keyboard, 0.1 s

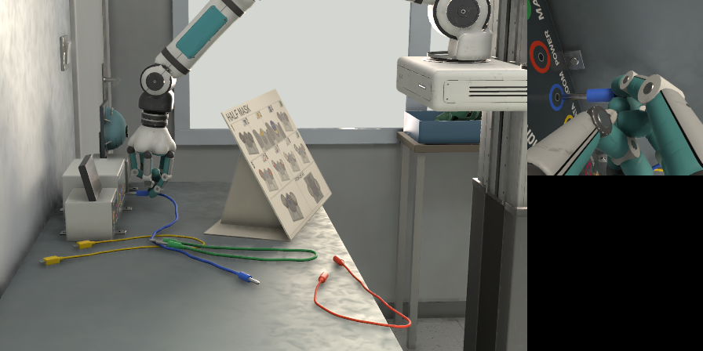R -259 463 1904, -11 99 0, 55 6 -84, 17, tips 0 30 91, 11 -6 148, 5 12 148, 6 -3 126, 18 3 107. Base. Camera 515, 0 22 98, 100 -1 0

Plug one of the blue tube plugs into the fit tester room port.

> a2 r1 s1 x1
